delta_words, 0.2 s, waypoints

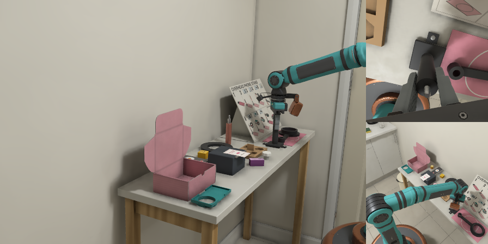R 452 461 1831, 0 100 0, 5 0 100, 27. Camera 558, 0 24 97, 100 -2 0

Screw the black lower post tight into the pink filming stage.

R right 1 tipaway 0 close 10
